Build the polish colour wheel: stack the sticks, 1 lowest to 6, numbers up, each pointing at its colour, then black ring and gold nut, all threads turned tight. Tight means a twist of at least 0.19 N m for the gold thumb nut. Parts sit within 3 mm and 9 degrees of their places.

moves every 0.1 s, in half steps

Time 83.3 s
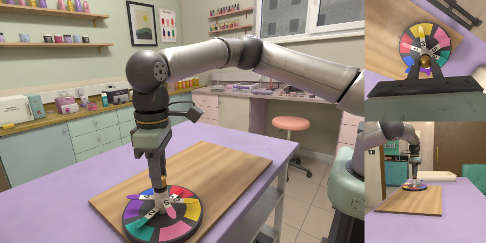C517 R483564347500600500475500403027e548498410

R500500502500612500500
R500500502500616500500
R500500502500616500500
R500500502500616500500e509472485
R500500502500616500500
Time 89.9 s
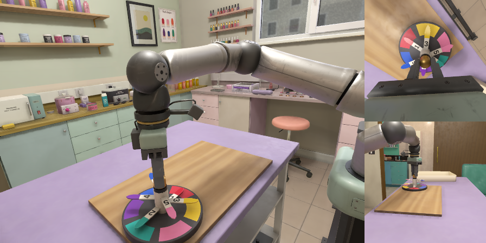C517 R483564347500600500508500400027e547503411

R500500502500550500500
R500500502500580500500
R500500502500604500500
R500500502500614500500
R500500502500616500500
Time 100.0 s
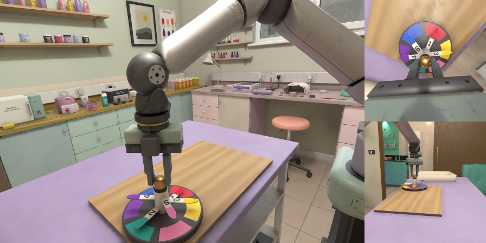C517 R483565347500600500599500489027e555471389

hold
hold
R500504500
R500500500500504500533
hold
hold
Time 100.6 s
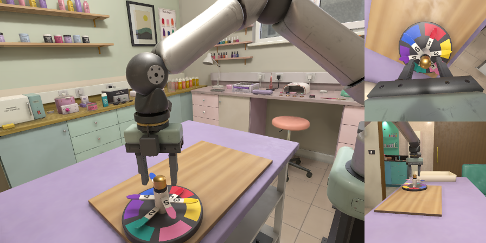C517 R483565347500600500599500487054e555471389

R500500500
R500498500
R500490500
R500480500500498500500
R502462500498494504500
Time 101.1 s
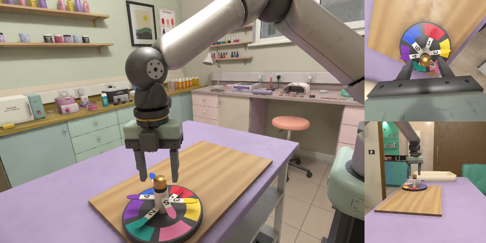C517 R483563347500600500599500486060e556470388

R502448500499486508500
R506446501501472514500
R506450501502458520500
R512454501504454524500
R516458501506454526500
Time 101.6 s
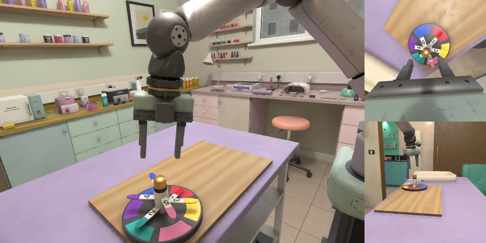C517 R485548347482598499596517520060e568461391

R518460500506456524500
R518462502508458521500
R520468502510466519500
R520472500507474515500
R516478501505484508500
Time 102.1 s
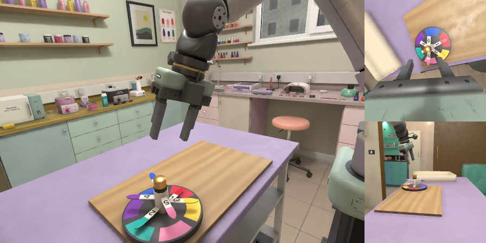C517 R491538347465594497580531551060e584453392

R510486503502492504500
R506492499
hold
hold
hold
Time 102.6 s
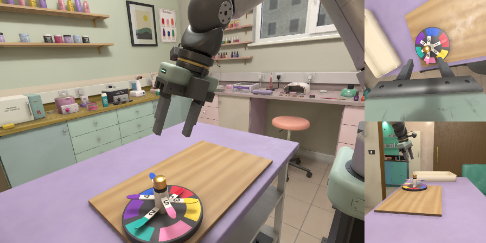C517 R492537348464593497579532553060e587452392

hold
hold
hold
hold
hold
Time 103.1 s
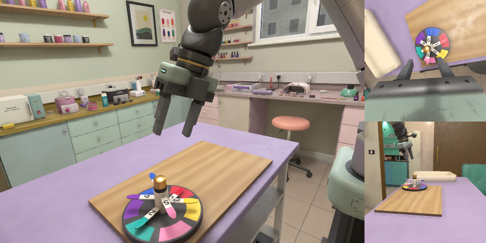C517 R492537348464593497579532553060e587452392

done
